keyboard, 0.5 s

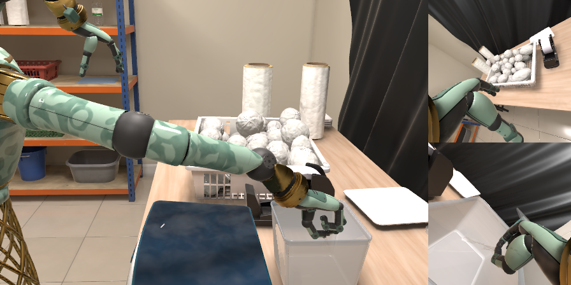R 210 399 645, 21 98 1, 98 -21 4, 0, tips 14 35 91, 16 44 90, 5 38 54. L -258 138 932, 0 100 0, -68 0 -73, 81, tips 13 10 103, 18 -89 104, 3 -89 105. Camera 502, 0 32 95, 100 -1 0

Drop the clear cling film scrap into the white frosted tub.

R> z17 thumb 0 -11 0 index -1 10 1 middle 0 0 4
